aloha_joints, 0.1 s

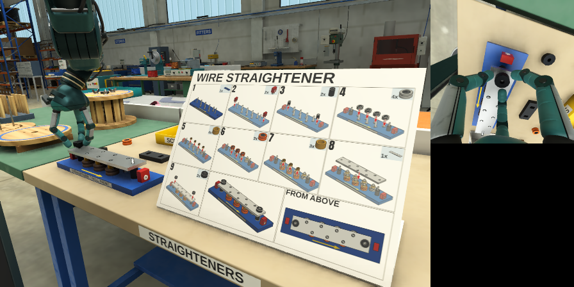R joints -83 32 57 37 -103 74, 69 451 78, 1 -1 -100, 97 23 1, 38, tips 0 -27 153, 24 14 153, -24 14 153. Torso joints 843. Base. Camera 79 -476 295, 40 87 -28, 90 -43 -5
[-1.455, 0.559, 1.003, 0.654, -1.791, 1.298, 0.26, 0.000, -0.027, 0.153, 0.024, 0.014, 0.153, -0.024, 0.014, 0.153, 0.843, 0.000, 0.000, 0.000]

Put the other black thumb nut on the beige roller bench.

[-1.444, 0.411, 1.256, 0.680, -1.524, 1.778, 0.26, 0.000, -0.027, 0.152, 0.024, 0.014, 0.153, -0.024, 0.014, 0.153, 0.843, 0.000, 0.000, 0.000]
